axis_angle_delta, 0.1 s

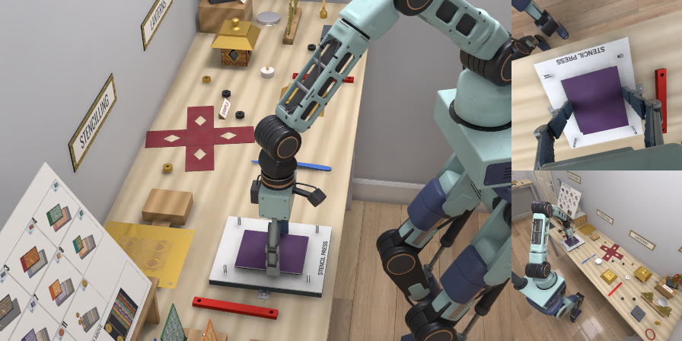R 532 201 36, 0 0 -100, 34 94 0, 108. Base. Camera 739 1319 1157, -11 -77 -63, -99 17 -3

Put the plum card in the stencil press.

position: -0.1 -0.2 0.0; rotation: -0.68 -0.65 0.33 0.1; gripper: 10.6
base: 0.0 0.0 0.0
